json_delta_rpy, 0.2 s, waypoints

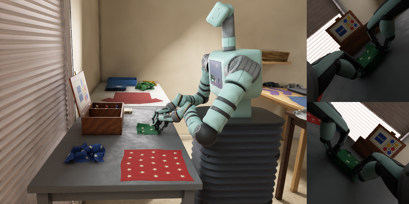R 384 -128 21, 30 21 -93, 92 18 34, 0, tips 12 31 105, 18 42 105, 3 46 105. L 383 -38 21, 31 -20 -93, -93 16 -34, 0, tips 15 -31 105, 19 -43 106, 4 -44 104. Base. Camera 512 1197 478, -7 -97 -24, -100 7 3

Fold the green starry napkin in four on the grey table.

{"right": {"position": {"x": -5.6, "y": -0.4, "z": -1.6}, "rotation": {"roll": 0.0, "pitch": -0.7, "yaw": 0.0}, "thumb": {"thumb_x": 2.6, "thumb_y": 21.7, "thumb_z": -8.9}, "index": {"index_x": -2.3, "index_y": -14.6, "index_z": -6.8}, "middle": {"middle_x": 0.5, "middle_y": -5.0, "middle_z": -2.5}}, "left": {"position": {"x": -5.3, "y": 0.6, "z": -0.5}, "rotation": {"roll": 0.1, "pitch": -0.4, "yaw": 0.0}, "thumb": {"thumb_x": 0.8, "thumb_y": -19.0, "thumb_z": -8.0}, "index": {"index_x": -2.9, "index_y": 15.7, "index_z": -7.3}, "middle": {"middle_x": 0.3, "middle_y": 3.4, "middle_z": -1.4}}}
